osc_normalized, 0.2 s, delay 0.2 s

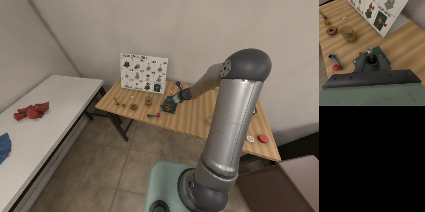R 574 159 90, 40 56 -73, 82 -58 0, 37. Base. Head 9 51. Camera 7 161 696, 62 9 -78, 15 -99 0

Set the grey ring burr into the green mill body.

[-0.002, -0.001, 0.048, 0.000, 0.000, 0.000, 0.13, 0.000, 0.000, 0.000, 0.000, 0.000]
